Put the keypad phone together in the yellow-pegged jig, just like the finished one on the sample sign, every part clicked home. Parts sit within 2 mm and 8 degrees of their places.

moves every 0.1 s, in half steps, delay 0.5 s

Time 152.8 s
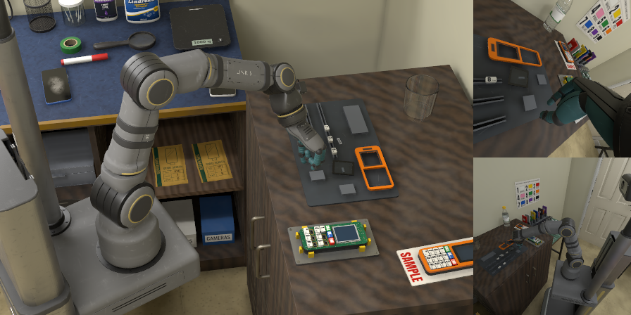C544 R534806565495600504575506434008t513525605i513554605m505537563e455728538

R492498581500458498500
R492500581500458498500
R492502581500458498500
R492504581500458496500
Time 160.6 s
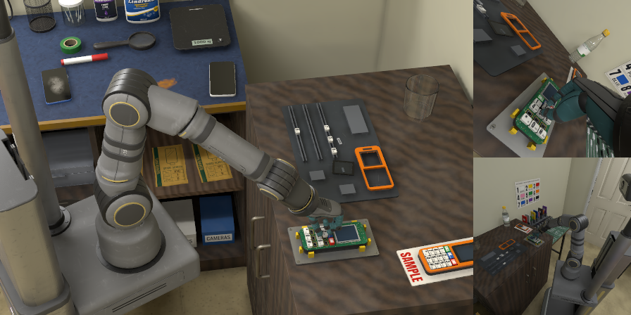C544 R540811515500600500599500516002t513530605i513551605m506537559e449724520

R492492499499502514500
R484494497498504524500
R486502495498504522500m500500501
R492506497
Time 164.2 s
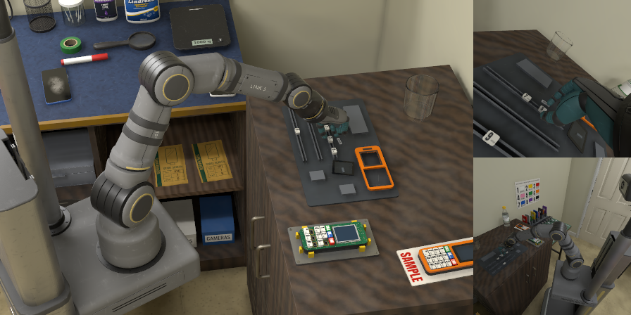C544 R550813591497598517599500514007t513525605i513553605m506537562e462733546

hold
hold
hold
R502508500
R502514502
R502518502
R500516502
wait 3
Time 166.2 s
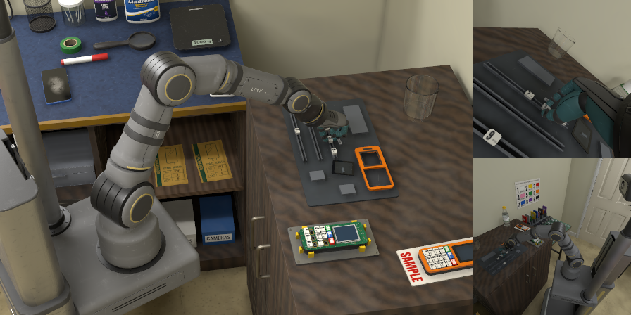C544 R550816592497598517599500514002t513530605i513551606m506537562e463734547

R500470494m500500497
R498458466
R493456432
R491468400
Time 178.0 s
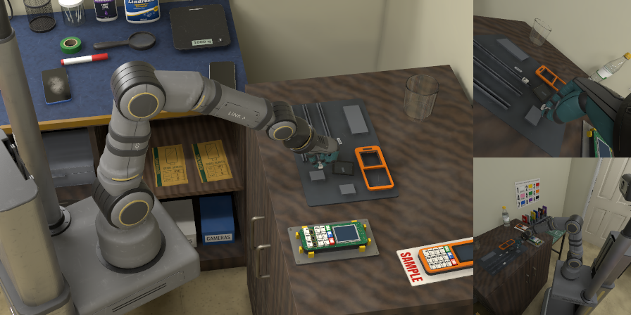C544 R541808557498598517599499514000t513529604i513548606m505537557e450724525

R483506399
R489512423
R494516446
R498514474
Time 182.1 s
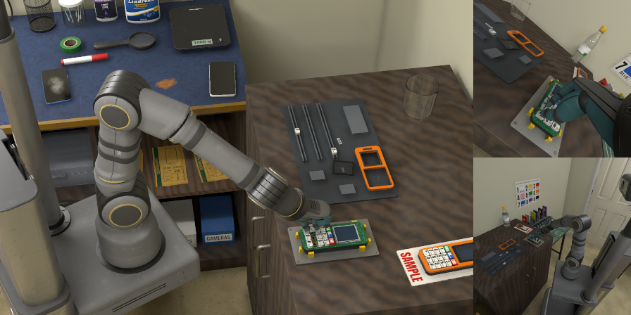C544 R534811519498598517599500514001t513528605i514548606m505537560e446724518

Rt500495500i500504500
Rt501494500
hold
Rt500498500i499502500
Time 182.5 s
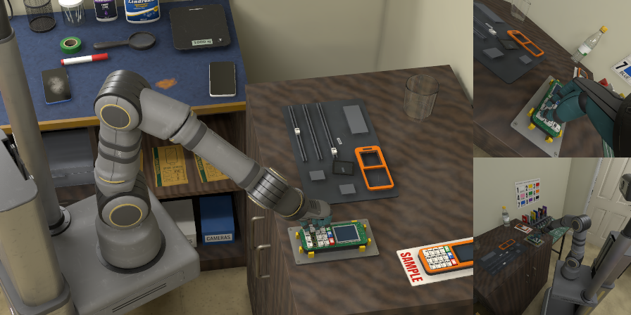C544 R535811519498598517599500514002t513528605i513549606m505537560e446724518

Rt500502500
R502496500
R500492500500498502500
R490492499499498514500t499502500i500500499m500500501
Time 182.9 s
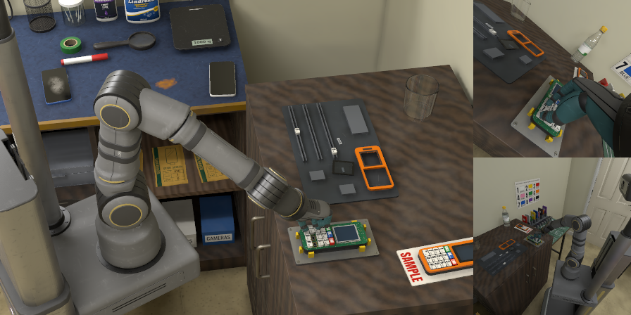C544 R534811519498598517599500514008t513524605i514553606m505537560e446724518

R482496497498498524500i500499499
R482502495498498522500t499502499m500500502
R492506497i500499500
R498508498498500504500
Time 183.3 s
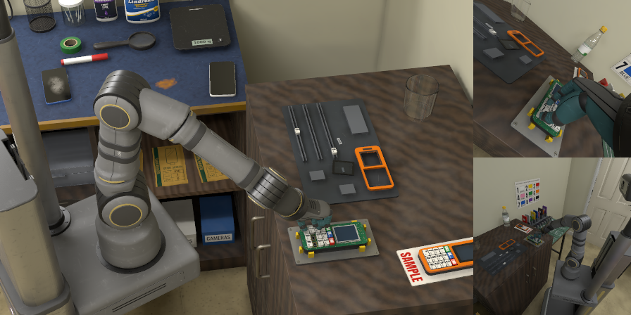C544 R534811519498598517599500515009t513523605i513554606m505537560e445724518

R502508500
R500508502
hold
hold
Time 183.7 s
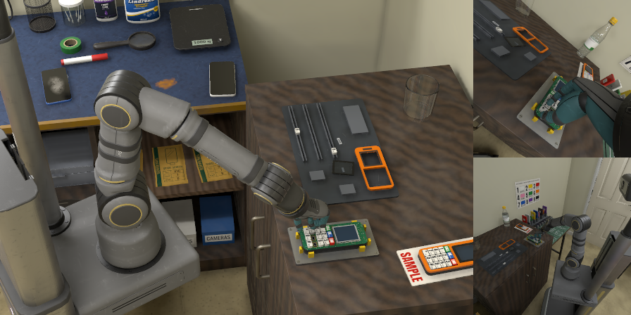C544 R531810518486598516598511516007t513525605i513553605m505537562e446724519

R503490510t500499500i499502500
R508478524500500500500
R518472553500500498500
R526478580502500496500i500501500
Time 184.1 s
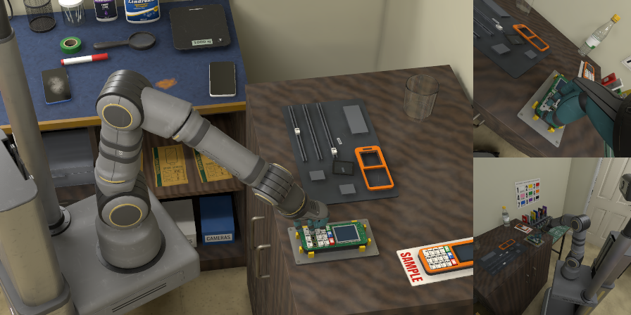C544 R531811518486598515598512516005t513526604i513552605m505537562e447724519

R533488602502500494500
R536496612502502494500
R538498616502502494500
R538500616502502494500
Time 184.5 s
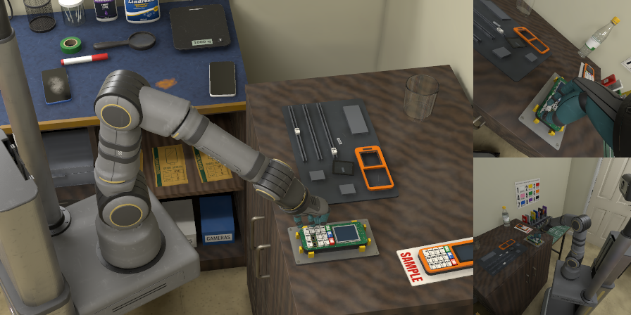C544 R532809520486598515598512515007t512525604i513553605m505537562e446724519

R538498616502500494500
R536500616502500494500
R536500616502500494500
R536502614501502492500
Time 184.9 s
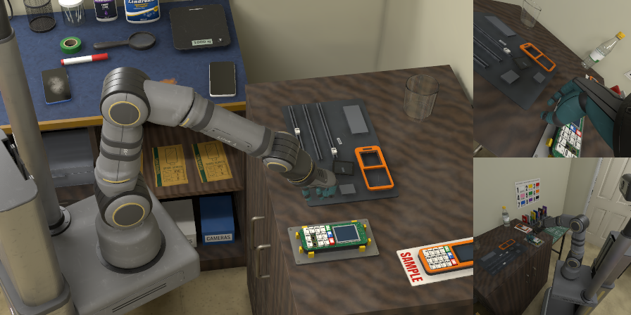C544 R538807539489598516599509515007t512525604i513554605m505537562e447724521

R534510608501502492500e534522560
R531518596e530526562
R521530567502500496500
R512534535502500496500
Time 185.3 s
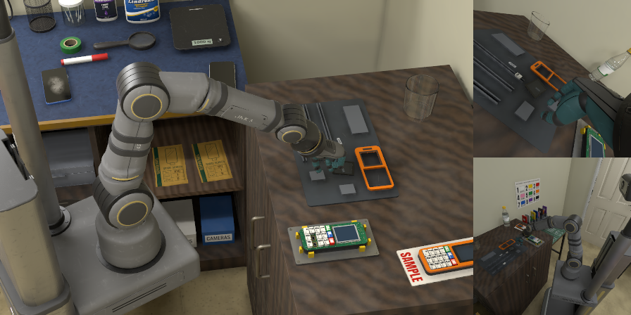C544 R544807560492598516599505515007t512525604i513554605m505537562e453725526

R505526512
R502512502
hold
hold
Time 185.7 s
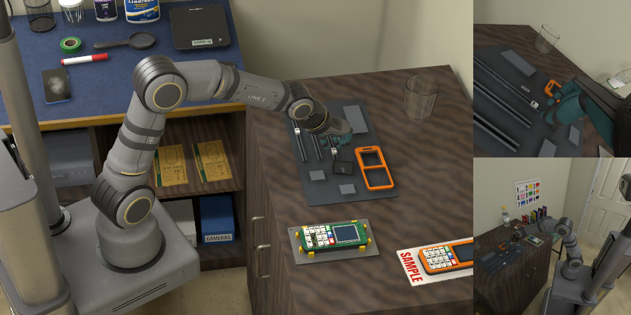C544 R551810580496598517599502514007t512525604i513554605m505537562e461730539

hold
hold
hold
R500500498
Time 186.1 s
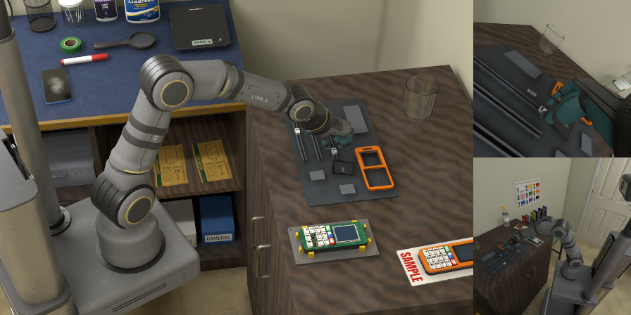C544 R551813582497598517599500514007t512525604i513554605m505537562e463732540

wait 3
R500506500
R500514502
R500518502
R500516502
hold
R500504500
R500500500500502500500
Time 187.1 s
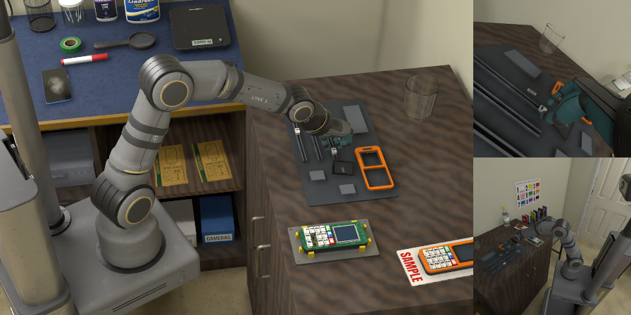C544 R551814581498598518599500514007t512525604i513554605m505537562e463731540

Rt500504500i500495500
hold
Rt500504500i500495500
Rt500504500i501495500
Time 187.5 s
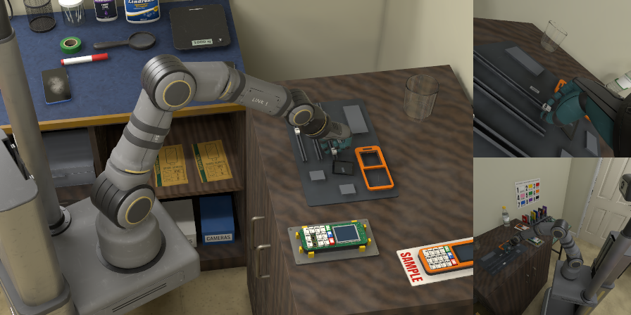C544 R551816582497598518599500514007t512525604i513554605m505537562e464732541

Ri500499500
Rt500501500i500497499
Rt501503499i501493498m500500498
Rm500500497
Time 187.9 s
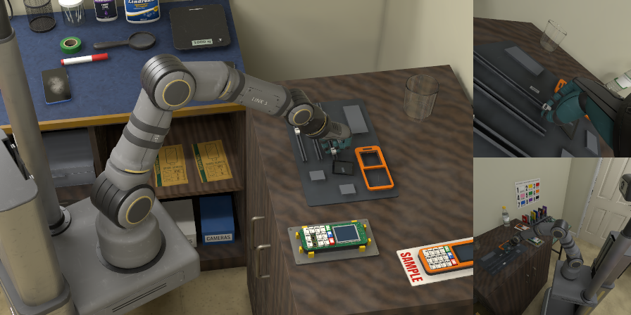C544 R551816582498598517599500513003t513528604i513550606m505537562e463732542

R502492498t500505499i501493498
R500478498m500500497
R497464482
R489456453t501505498m500500497
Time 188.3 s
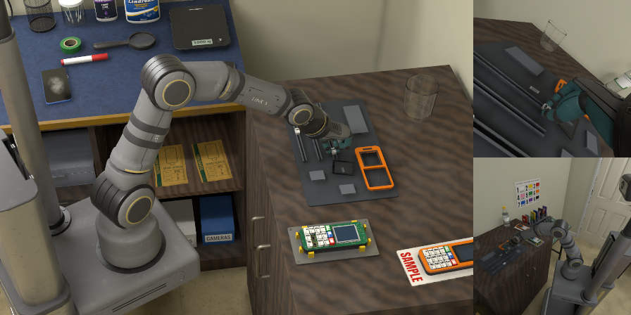C544 R551816582498598517599500513001t513529605i513549606m505537562e463732542

R482462417
R474474392
R472488380
R469496376
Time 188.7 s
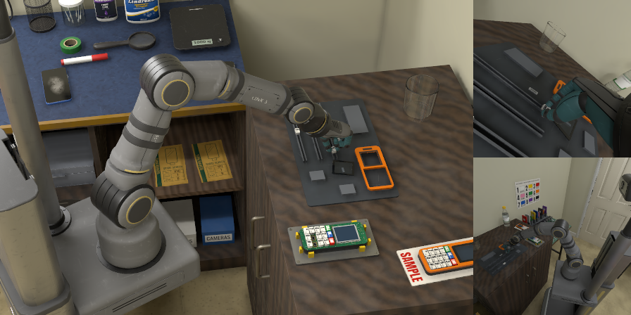C544 R551813581498598518599500513001t512529605i513548606m505537558e462731540

R471498376
R471500376
R471500376
R469502376
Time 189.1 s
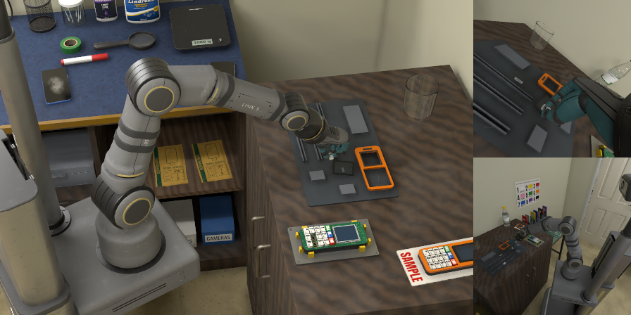C544 R547808567498598518599500513001t513529604i513548606m505537557e457727533

R471502378498498500500
R472504382
R477508399
R483514427
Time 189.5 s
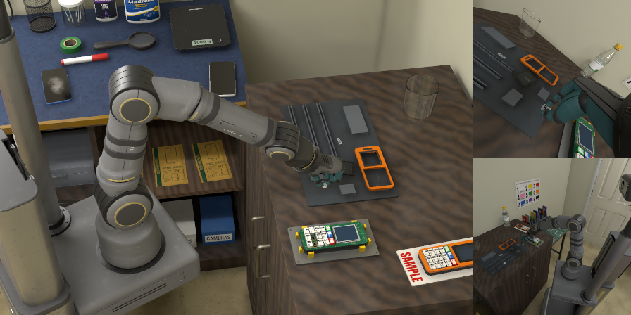C544 R542808544498598518599500513001t513529604i513548605m505537556e450724523

R491516457
hold
hold
hold
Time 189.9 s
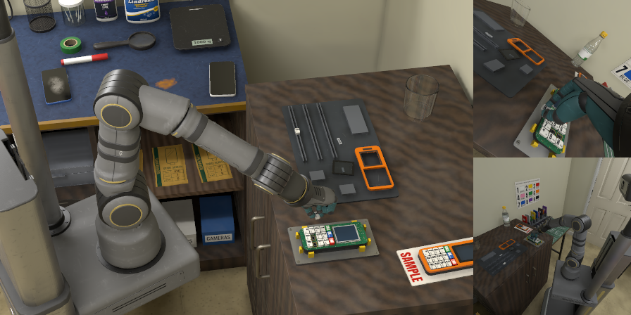C544 R536808522498598518599499514001t513529604i513548605m505537556e445724519

R504502498499504512500t501505499i501496499
R506504498497508520500t501504499
R506506498497508518500i501497499m500500501
R504506500i500497499
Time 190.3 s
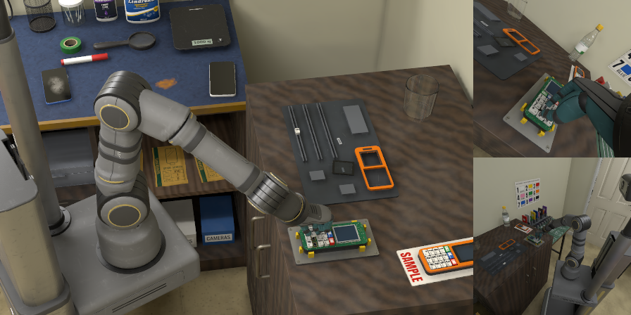C544 R535810515498598517599500514001t513529604i513548605m505537556e446724518

Rt500503499m500500502
hold
hold
Ri500498499m500500501
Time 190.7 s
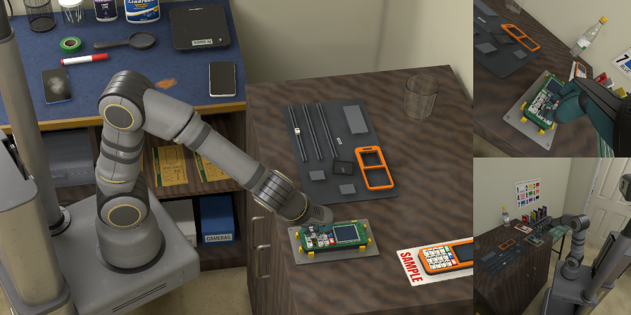C544 R535811514491598517599507511001t513529604i514548606m505537556e448724518

hold
hold
hold
R500500502
R500500504
